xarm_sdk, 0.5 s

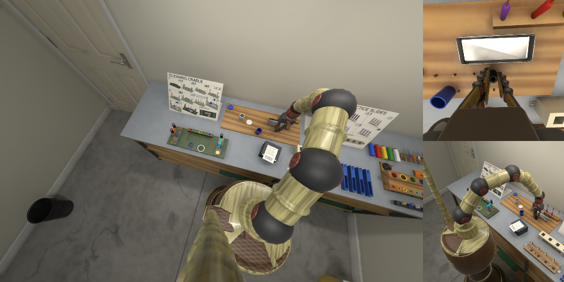R 677 -124 47, 0 0 -100, 4 -100 0, 17. Base. Camera 37 208 1016, 37 12 -92, 31 -95 0
arm.set_servo_cartesian([676.6, -124.1, 47.0, -179.8, 0.1, 2.1])
arm.set_gripper_position(111)
base.move(0.0, 0.0, 0.0)

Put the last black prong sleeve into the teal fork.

arm.set_servo_cartesian([676.1, -121.4, 73.6, -179.8, 0.2, 2.1])
arm.set_gripper_position(62)
base.move(0.0, -0.1, 0.0)
